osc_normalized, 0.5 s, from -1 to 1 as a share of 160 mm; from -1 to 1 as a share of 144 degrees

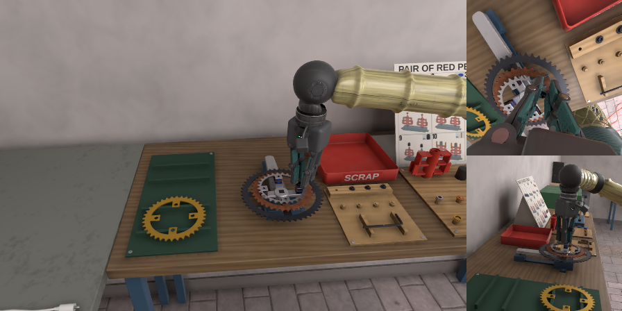R 678 -81 96, 1 0 -100, -81 -59 -1, 15. Camera 119 229 558, 81 -20 -55, -25 -97 -2

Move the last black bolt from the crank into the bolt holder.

[-0.081, -0.013, -0.001, 0.003, -0.001, -0.376, 0.74]
